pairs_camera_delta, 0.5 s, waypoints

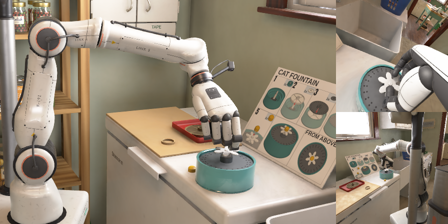R 168 103 1426, 13 94 30, 33 25 -91, 15, tips 24 41 155, 25 92 156, 9 62 106, -14 57 94, -31 55 85. Base. Camera 596, 4 -96 -28

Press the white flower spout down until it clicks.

position x=+1 y=+5 z=+0 rotation rx=+4.8 ry=+2.5 rz=-8.0 grip=-6 thumb thumb_x=+0 thumb_y=+2 thumb_z=-1 index index_x=+1 index_y=-6 index_z=-1 middle middle_x=+0 middle_y=+0 middle_z=-1 ring ring_x=+0 ring_y=+0 ring_z=-1 little little_x=+1 little_y=+0 little_z=-1
